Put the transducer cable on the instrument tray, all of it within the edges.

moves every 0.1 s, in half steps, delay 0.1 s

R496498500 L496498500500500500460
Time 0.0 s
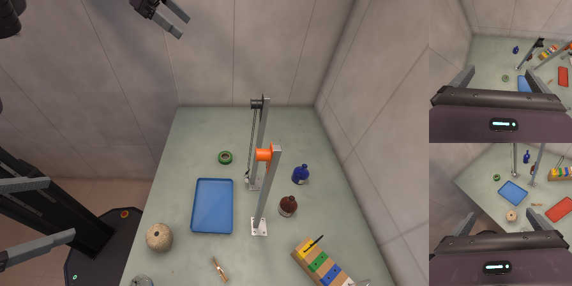C547 R435576285547567557569512429110e347555202 L481543395574567496493502400110e370500441

L498508492500500500460
L505522482500500500460
R498500498 L512542467
L518562455500502498460
L521576445500502498464
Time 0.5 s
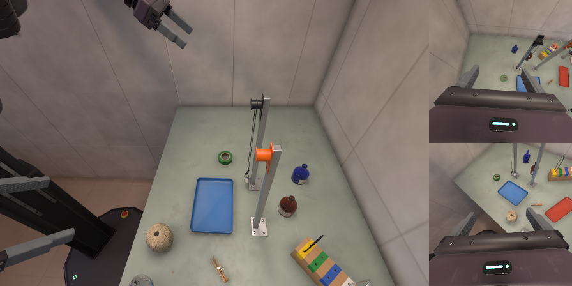C547 R435576285547567557569512428110e347555202 L484550390574568496493501400085e375500442

L523580441498500498500
L523582441498500498500
L523582441500502498500
R496498500 L523582439500502498500
L523584439
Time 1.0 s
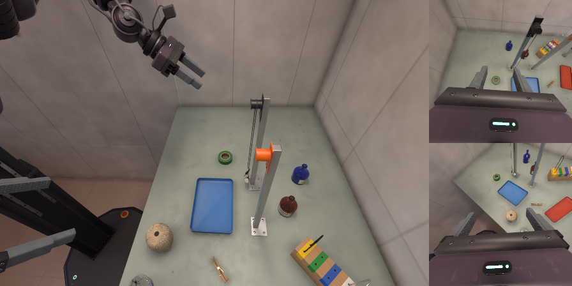C547 R435576285547567557569512428110e347555202 L493576372575566494492501400056e403510440

L525584439500502496500
L527582439
L535578444498502498500
L543576446
L546566454
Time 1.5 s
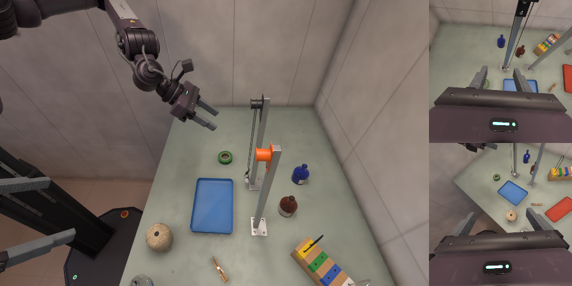C547 R435576285547567557569512428110e347555202 L501597357575565493491500400056e418525433

L548554464500502498500
L541536476e530532467
L527522483
L516508491
L504502496498500498500
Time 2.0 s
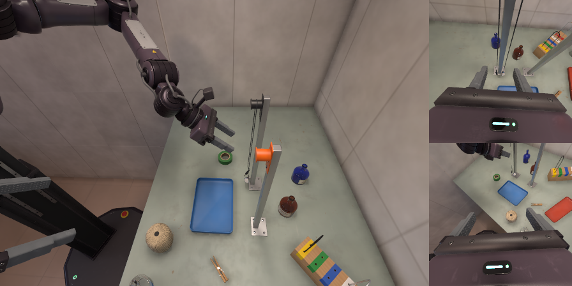C547 R435576285547567557569512429110e347554202 L512609349576565493490500401056e427538424

hold
hold
hold
L498498500
L500500500
L510504499
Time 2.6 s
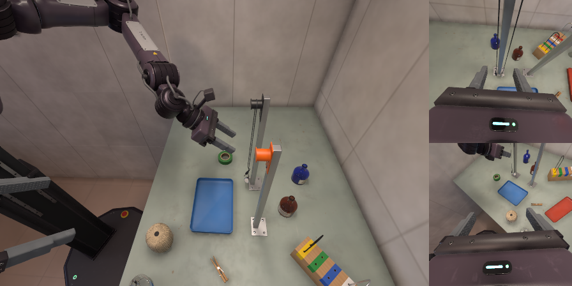C547 R435576285547567557569512429110e347555202 L513610349576564492490500400056e428538424

L522508495
L532512494
L536516492
L536516494
L532514494
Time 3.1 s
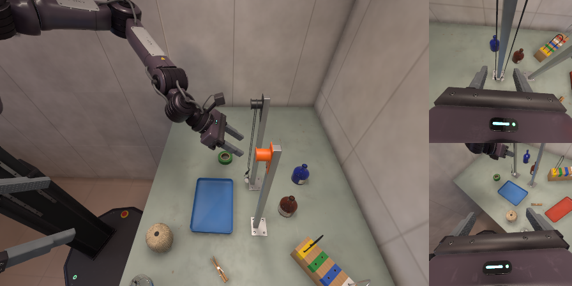C547 R435576285547567557569512428110e347554202 L520613348576564492490500400056e431542420

L524510495
L516506497
L506502498
hold
hold
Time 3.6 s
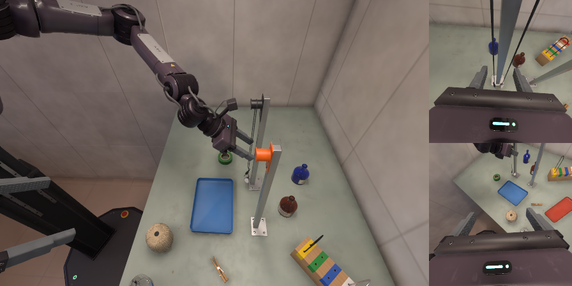C547 R435576285547567557569512429110e347554202 L527616347576564492490500401056e433544416

hold
L498498500
L496496500
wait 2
L496498500500502500460
L496498500500502500460
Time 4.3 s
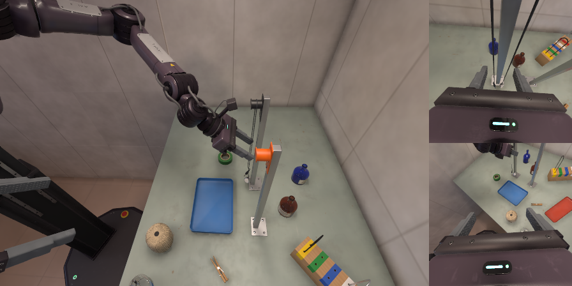C547 R435576285547567557569512429110e347554202 L527616347576564492489500401056e433544416

L498498500500500500460
hold
L498496500500500500460
L496496500500500500463
hold
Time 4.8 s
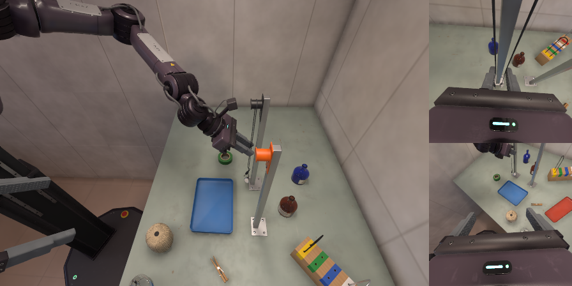C547 R435576285547567557569512429110e347554202 L527616347576564491489499401016e433544416

hold
hold
hold
hold
hold
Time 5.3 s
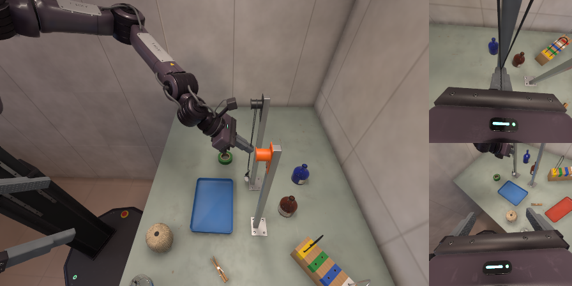C547 R435576285547567557569512429110e347554202 L527616347576564492489500401001e433544416

L482490501
L464478502
L442464503
L426452504
L422440506
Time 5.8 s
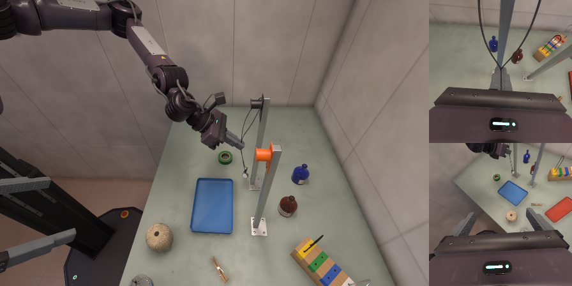C547 R435576285547567557569512429110e347554202 L515609348576564491489499401001e429539423

L426428504
L436416503
L446408503
L458402502
L470398500
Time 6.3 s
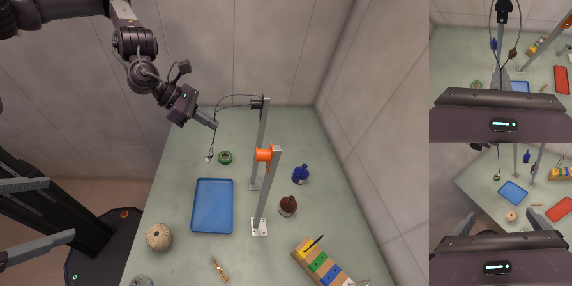C547 R435576285547567557569512429110e347555202 L499588349576564491489499401001e424530429

L486394501
L496396502
L504416500
L508440498
L510450499e521490481
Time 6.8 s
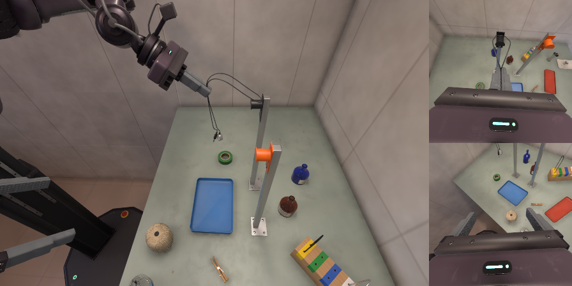C547 R435576285547567557569512429110e347555202 L498562349576564491489499401001e428527426

L508452498e519476485
L508450496e517462487
Re502500500 L512448497e512452491
L514446499e508450490
L514446499e509454488
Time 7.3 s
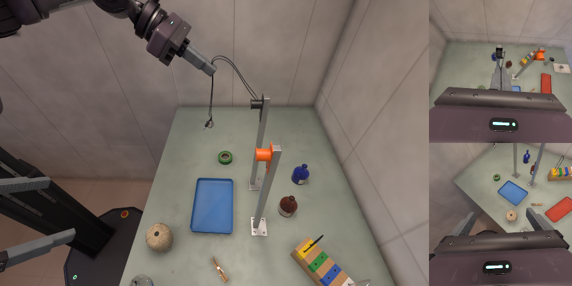C547 R435576285547567557569512429110e347554202 L502549349576565492489500401001e431516424

L518442499e505454490
L522436499e505452486
L518442497e507460484
L512458497e507472486
L506476498e504486492
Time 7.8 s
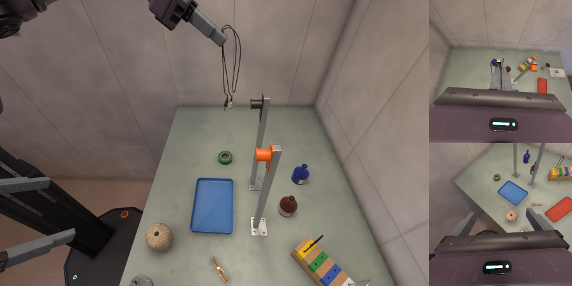C547 R435576285547567557569512429110e347554202 L507535348576565492489500401001e432507422

L500490500500500498500
hold
hold
hold
hold
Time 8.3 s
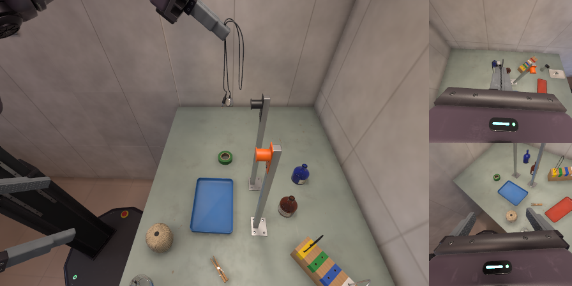C547 R435576285547567557569512429110e347554202 L508534348576564492489500401001e432505421

hold
hold
hold
hold
hold
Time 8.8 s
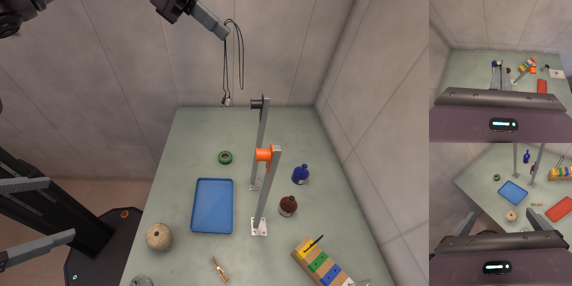C547 R435576285547567557569512429110e347554202 L508534348576564492489500401001e432505421

hold
hold
hold
hold
hold
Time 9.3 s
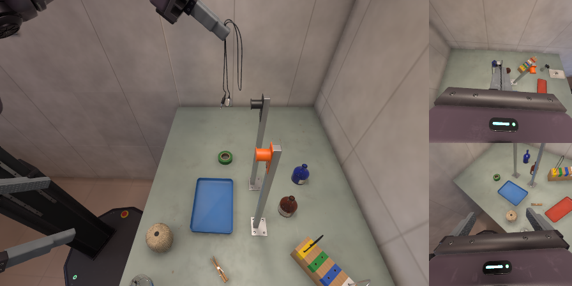C547 R435576285547567557569512429110e347554202 L508534348576564492489500401001e432505421

hold
hold
L494500498
L493512490500504502500
L489530477502508502500e502496496
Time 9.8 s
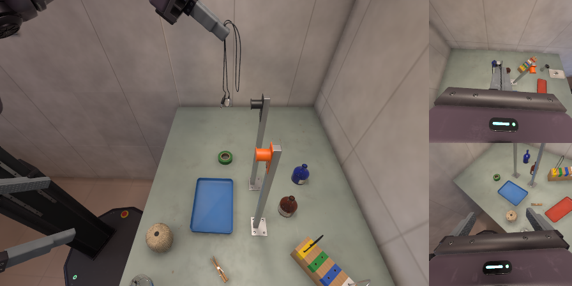C547 R435576285547567557569512429110e347554202 L507535347576565491488500401001e432506421

L484552463504514504500e504500496
L480566453502520506500e506506494
L477578445502522508500
L475582443504522506500
L475586441504524506500
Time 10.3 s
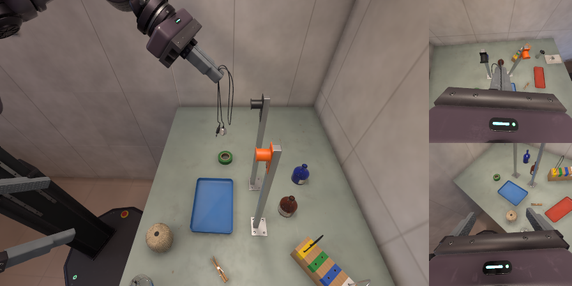C547 R435576285547567557569512429110e347554202 L504552336570569481473501404001e433506420

L475586441504524508500
L473586441502524508500
L473586441502524508500
L475586443504524508500
L475586443504526506500
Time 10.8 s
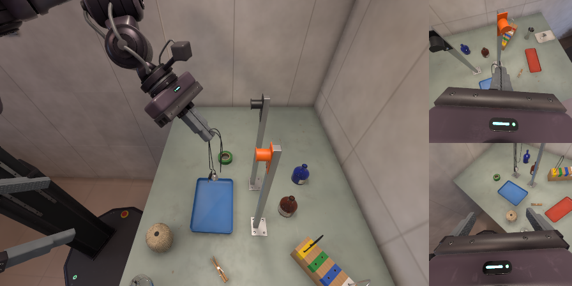C547 R435576285547567557569512429110e347554202 L497579317558575468450501414001e441513412

L476592451502526508500
L480592461502522508500
L487592475502514504500
L493586488e515528473
L496574498e511526481
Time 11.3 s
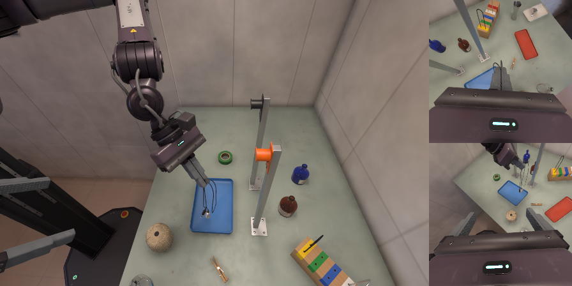C547 R435576284547567557569512429110e347554202 L493605308548579461437500423001e446521404

L498558502e507522482
L496542502
L496526502
L498512502
hold
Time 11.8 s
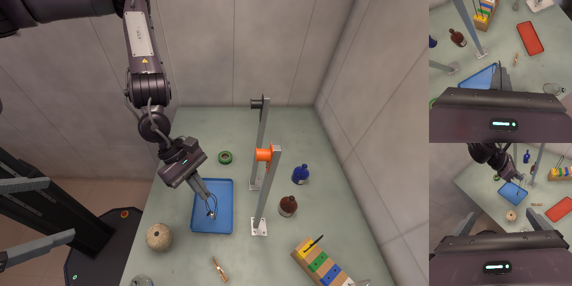C547 R435576284547567557569512429110e347554202 L493616308548579461437500423001e447525402

L498498500
L498498500500502500500
hold
hold
hold
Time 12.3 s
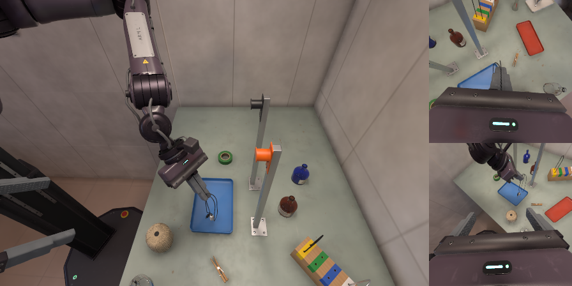C547 R435576284547567557569512429110e347554202 L493616308547579460436500423001e447525402

hold
hold
hold
hold
hold
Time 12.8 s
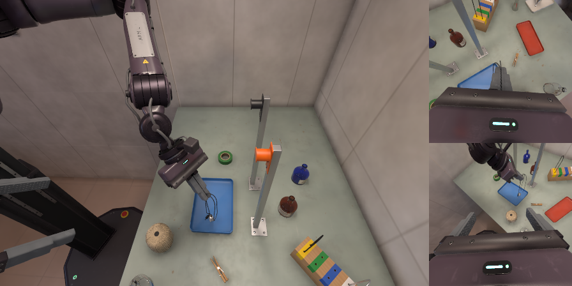C547 R435576284547567557569512429110e347554202 L493616308547579460436500423001e447525402

hold
hold
L497508512
L499520524
L502532536
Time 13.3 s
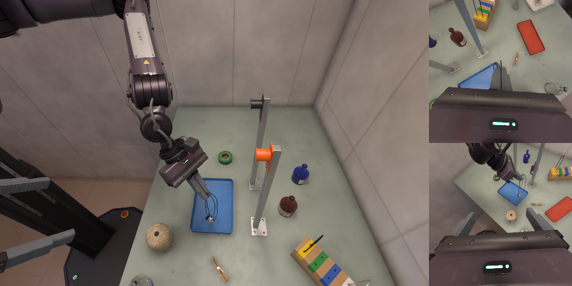C547 R435576284547567557569512429110e347554202 L493617309547579460436500423001e446525403

L504540546
L501546550
L501546552
L503546552
L503548552
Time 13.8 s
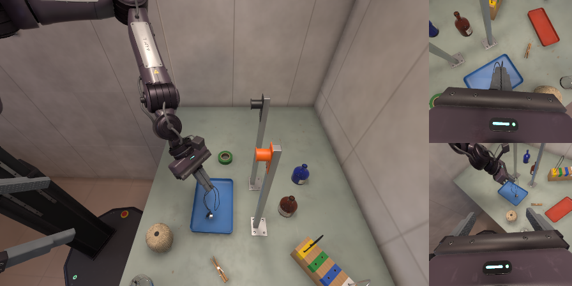C547 R435576285547567557569512429110e347554202 L495631324547579460436500423001e442529410

L502550546
L502554544
L500558538
L500558530
L499558522
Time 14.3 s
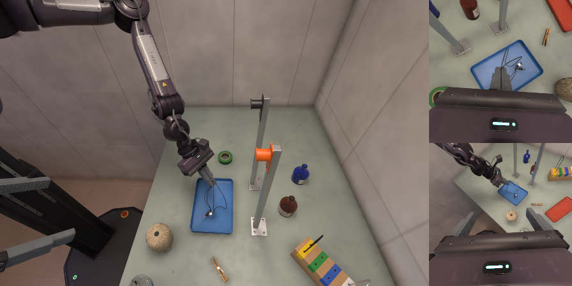C547 R435576285547567557569512429110e347554202 L496647335547579460436500423001e441536410

L497554516
L497544510
L498536506
L498528502
L496518500
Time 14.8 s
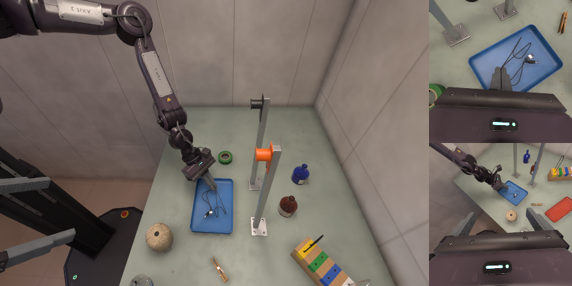C547 R435576285547567557569512429110e347554202 L496659338547579460436500423001e441543405

L498506500
hold
hold
hold
hold
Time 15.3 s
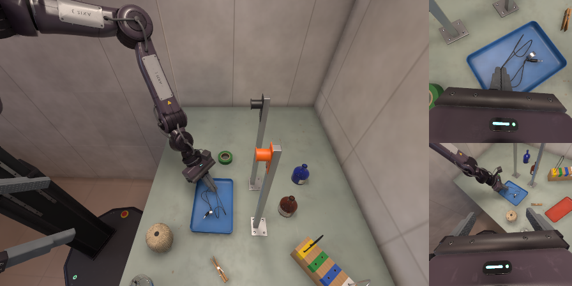C547 R435576285547567557569512429110e347554202 L496661338547579460436500423001e441543404

hold
hold
hold
L498498500500500500523
hold
hold
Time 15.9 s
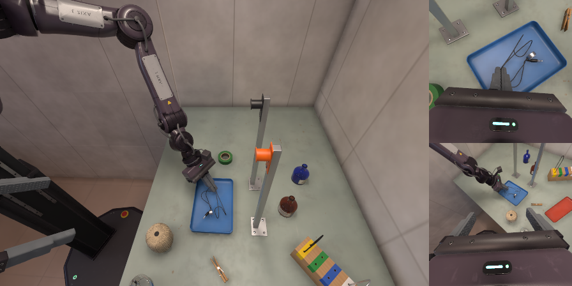C547 R435576285547567557569512429110e347554202 L496660338547579460436500423001e441543404

hold
hold
hold
hold
hold
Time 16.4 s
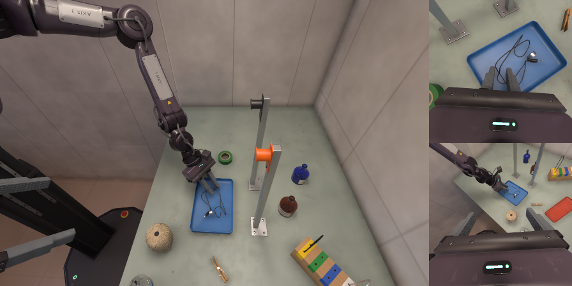C547 R435576285547567557569512429110e347554202 L496661338547579460436500423024e441543404

L488484507
L479466517
L471444525
L465426528
L460414530
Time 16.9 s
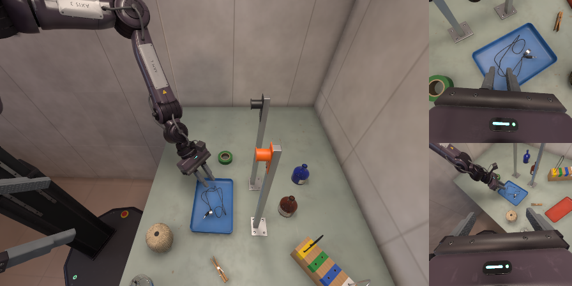C547 R435576285547567557569512429110e347554202 L491651342547579460436500423024e439538411

L462412530
L467418526
L473432521
L479450515
L486466509
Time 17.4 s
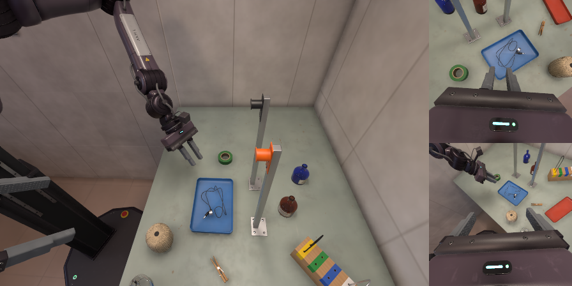C547 R435576285547567557569512429110e347554202 L481629350548578460436500423024e423526431

L492484504
hold
hold
hold
L498496500
hold
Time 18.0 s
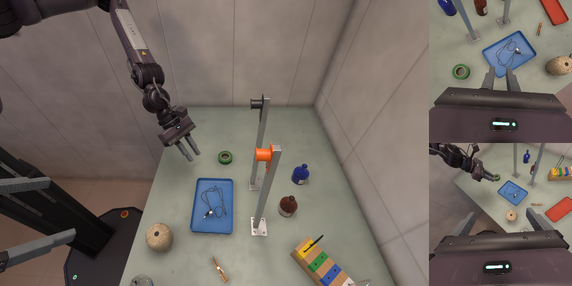C547 R435576285547567557569512429110e347554202 L481627350547579460436500423024e421525432

hold
hold
hold
hold
hold
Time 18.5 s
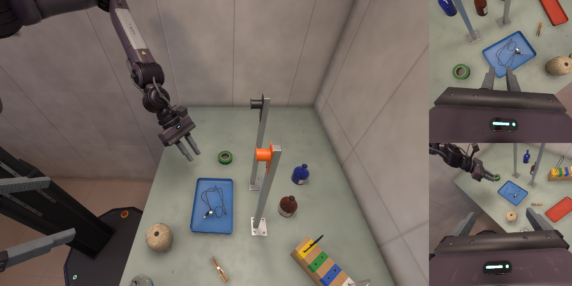C547 R435576285547567557569512429110e347554202 L481627350547579460436500423024e421525432

hold
hold
hold
